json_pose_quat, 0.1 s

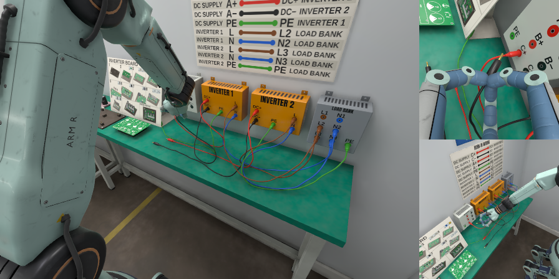R 527 270 153, 47 63 -62, 79 -62 -2, 0, tips 0 -10 133, 4 2 131, -7 7 133. Camera -2 -275 519, 66 47 -58, 55 -84 -6
{"arm": {"position": [0.527, 0.270, 0.153], "rotation": [0.202, -0.810, -0.389, -0.389], "gripper": 0.000, "thumb": [0.000, -0.010, 0.133], "index": [0.004, 0.002, 0.131], "middle": [-0.007, 0.007, 0.133]}}

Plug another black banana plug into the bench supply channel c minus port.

{"arm": {"position": [0.537, 0.267, 0.153], "rotation": [0.213, -0.850, -0.286, -0.387], "gripper": 0.002, "thumb": [0.000, 0.004, 0.122], "index": [-0.010, -0.006, 0.118], "middle": [0.010, -0.005, 0.117]}}
